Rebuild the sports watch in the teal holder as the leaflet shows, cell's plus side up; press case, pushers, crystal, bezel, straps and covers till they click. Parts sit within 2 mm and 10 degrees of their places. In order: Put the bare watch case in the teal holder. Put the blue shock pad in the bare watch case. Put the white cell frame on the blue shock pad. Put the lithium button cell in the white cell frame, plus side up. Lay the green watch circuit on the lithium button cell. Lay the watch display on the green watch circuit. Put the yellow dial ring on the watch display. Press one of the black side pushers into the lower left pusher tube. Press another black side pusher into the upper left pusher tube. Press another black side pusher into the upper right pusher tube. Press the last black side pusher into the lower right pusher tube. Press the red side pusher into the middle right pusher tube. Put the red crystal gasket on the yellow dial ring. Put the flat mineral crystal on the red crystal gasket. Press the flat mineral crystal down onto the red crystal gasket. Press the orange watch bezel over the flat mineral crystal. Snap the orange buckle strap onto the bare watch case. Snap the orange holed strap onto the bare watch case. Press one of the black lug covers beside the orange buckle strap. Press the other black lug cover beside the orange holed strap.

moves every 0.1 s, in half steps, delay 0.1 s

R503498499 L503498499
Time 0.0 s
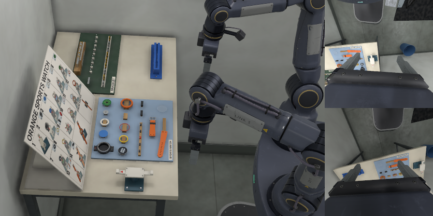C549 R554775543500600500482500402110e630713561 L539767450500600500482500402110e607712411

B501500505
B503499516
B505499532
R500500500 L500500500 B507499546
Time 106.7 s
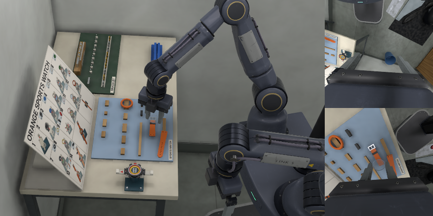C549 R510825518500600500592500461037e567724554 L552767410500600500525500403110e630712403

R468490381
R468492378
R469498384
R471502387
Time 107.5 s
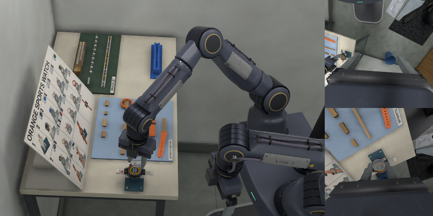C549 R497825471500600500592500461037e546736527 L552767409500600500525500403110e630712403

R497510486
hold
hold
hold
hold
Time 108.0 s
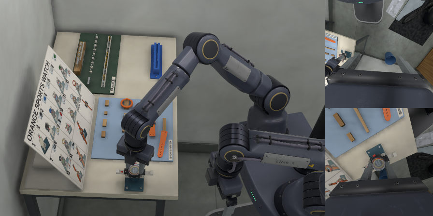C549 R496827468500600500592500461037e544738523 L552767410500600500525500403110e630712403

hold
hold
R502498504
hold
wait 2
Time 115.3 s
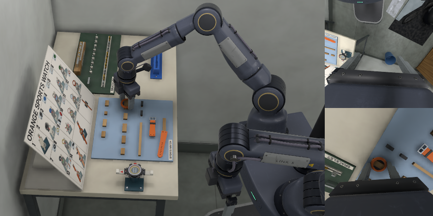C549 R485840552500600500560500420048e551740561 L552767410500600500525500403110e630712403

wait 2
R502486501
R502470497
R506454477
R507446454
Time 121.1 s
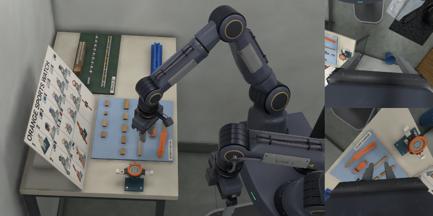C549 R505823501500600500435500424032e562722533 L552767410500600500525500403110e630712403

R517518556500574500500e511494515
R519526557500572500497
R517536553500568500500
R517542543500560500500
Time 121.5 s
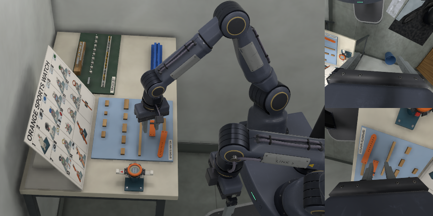C549 R509829513500600500405500470032e565720536 L552767410500600500525500403110e630712403

R511538527500544500500
R507532515500532500500
R503518507
R502504501502504501500
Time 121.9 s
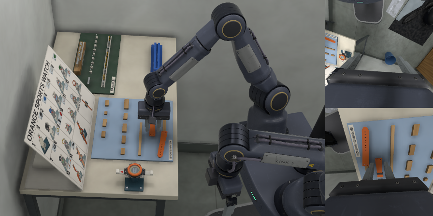C549 R510837518500600500400500500029e563722535 L552767410500600500525500403110e630712403

hold
hold
hold
hold
R502508501
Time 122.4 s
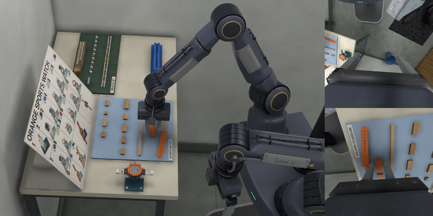C549 R510837518500600500400500501029e562722534 L552767410500600500525500403110e630712403

R502516501
R502514501
R502510501
R503506499
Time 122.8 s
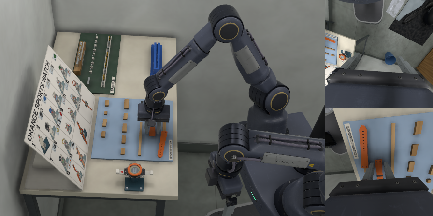C549 R510840518500600500400500500029e561723534 L552767410500600500525500403110e630712403

hold
hold
R502500501500500500486
hold
hold
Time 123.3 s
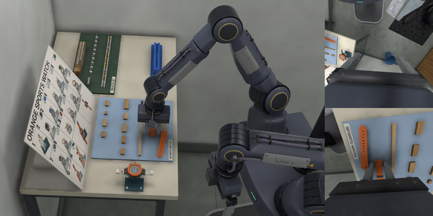C549 R510840518500600500400500501029e560723533 L552767410500600500525500403110e630712403

hold
hold
hold
R502484501
R501468498500496500500
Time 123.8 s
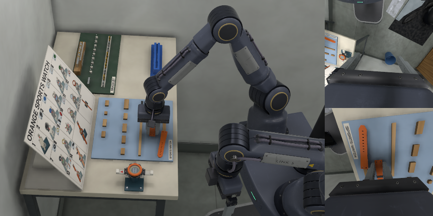C549 R510840518500600500400500501021e560723533 L552767410500600500525500403110e630712403

R494452484500480500500
R483444464500462500500
R472448442500444500500
R465460427500432500500
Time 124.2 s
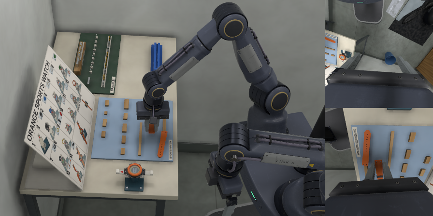C549 R508831514500600500401500486021e564721534 L552767410500600500525500403110e630712403

R462472421500426500500
R463480423500426500500
R465486425500426500500
R465490425500426500500
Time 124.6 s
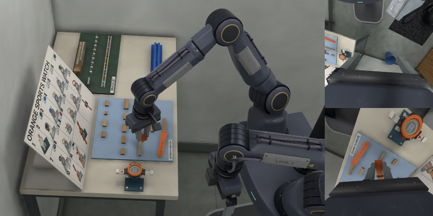C549 R500825498500600501422500437021e558724530 L552767410500600500525500403110e630712403

R461494422499424502500
R461498419497426501500
R463504423500436500500
R467510431500448500500
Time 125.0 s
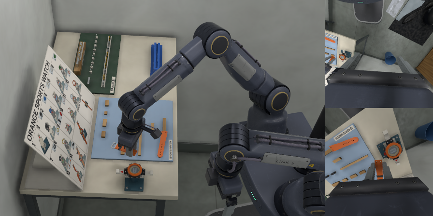C549 R491823481500600500468500405021e550732522 L552767410500600500525500403110e630712403

R476514450499462502500
R486516468499476502500
R495510487499488502500
hold
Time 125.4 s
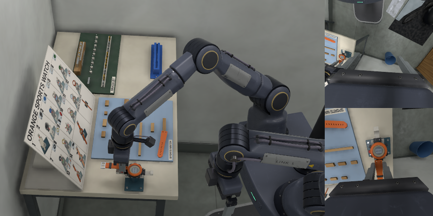C549 R486826469500600500498500400021e544740515 L552767409500600500525500403110e630712403

hold
hold
R501502503
R501504503
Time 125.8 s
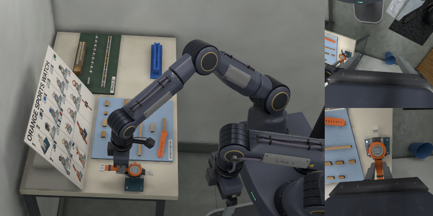C549 R485827469500600500500500400021e543740515 L552767410500600500525500403110e630712403

R501508503
R502510501
R502512501
R502512501
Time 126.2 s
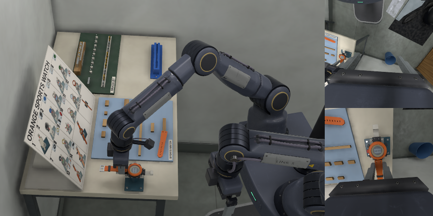C549 R485829469500600500500500400021e543741514 L552767409500600500525500403110e630712403

R502512501
R502508501
R502508501
hold
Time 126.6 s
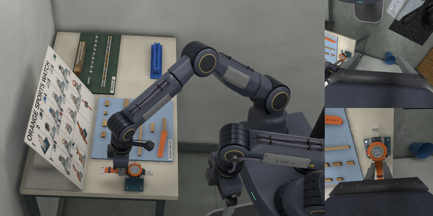C549 R485831469500600500500500400021e542742514 L552767410500600500525500403110e630712403

hold
R502502501
R502500501500500500515
R502498501500500500506
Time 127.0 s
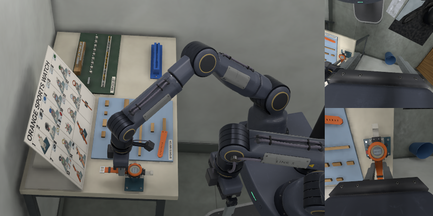C549 R485831469500600500500500400021e542742514 L552767409500600500525500403110e630712403

hold
hold
hold
hold
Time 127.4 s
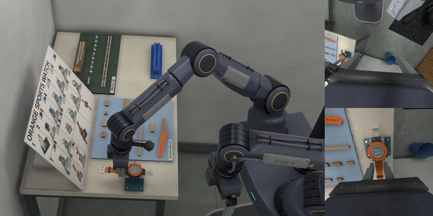C549 R485831469500600500500500400027e542742514 L552767409500600500525500403110e630712403

R502496501
R502482501
R505468506500504500500e505490511
R522464528500522500500e520470528
R541470553499542502500
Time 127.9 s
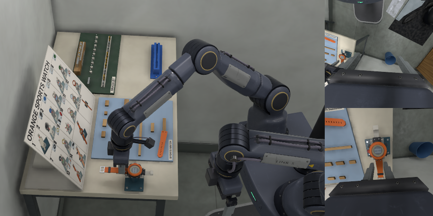C549 R486826470500600500496500400027e543740515 L552767409500600500525500403110e630712403

R556478570501562503500
R560490578501574503500
R559498577501580503500
R557502576502582504503
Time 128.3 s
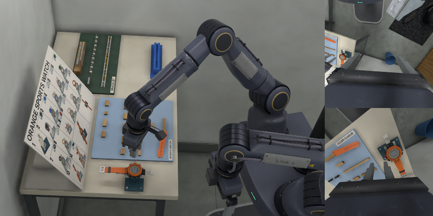C549 R497823485498600501450499413027e553728524 L552767410500600500525500403110e630712403

R555506572503580502500
R554512569502578501500
R557518573503580502500
R557522573504578501500
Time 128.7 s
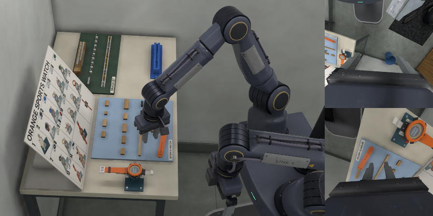C549 R509825501497600504410499457030e564720529 L552767410500600500525500403110e630712403

R553532568503572499500
R548540560503564499500
R533540540503546499500
R517536521502528501500
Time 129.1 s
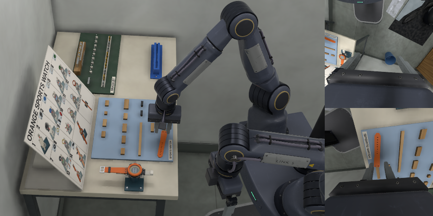C549 R520833514500600507400499506030e570717531 L552767410500600500525500403110e630712403

R507522507502512501500
hold
R502498501500500500500
R502498501
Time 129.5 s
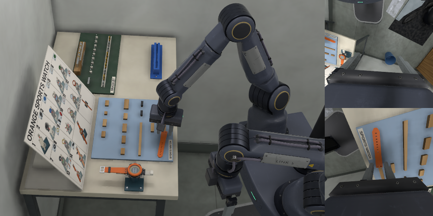C549 R521837516500600508401499515030e568718529 L552767410500600500525500403110e630712403

R502500501
R502508501
R502516501
R502516501
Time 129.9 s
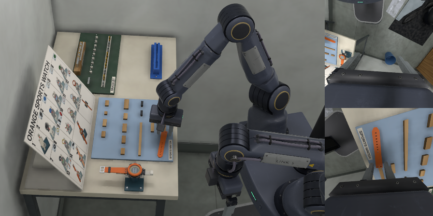C549 R521838516500600508401499515030e567718529 L552767410500600500525500403110e630712403

R502510501
R502506501
hold
hold
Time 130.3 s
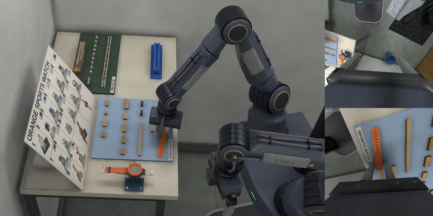C549 R521841516500600508401499515030e565719528 L552767410500600500525500403110e630712403

R502498501500500500485
hold
hold
hold
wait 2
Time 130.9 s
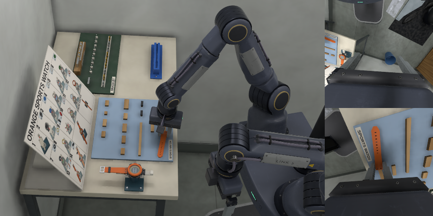C549 R521840516500600508401499515021e565719528 L552767410500600500525500403110e630712403

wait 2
R500486500
R499470497500496500500
R497452483500476500500e526488523
R492442465497454501500e525488524
